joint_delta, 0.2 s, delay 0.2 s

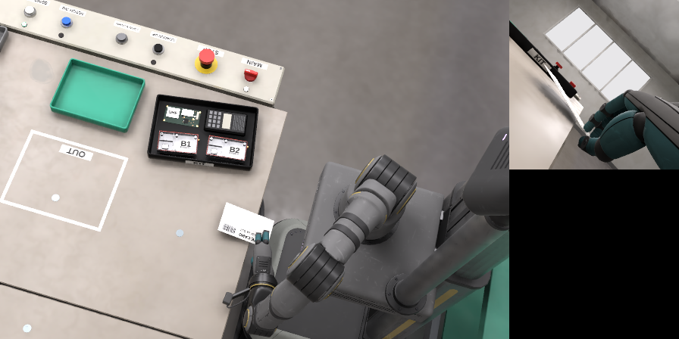R joints -68 71 -7 104 147 -80 -9, 269 82 3, 12 -66 -74, 13 -73 67, 6, tips 13 31 104, 17 50 105, 3 48 105. Torso joints 520. Camera 303 668 1708, 1 -41 -91, -96 -26 10

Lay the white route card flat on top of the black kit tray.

R507374484623474508491494t500509497i500492498m500496498
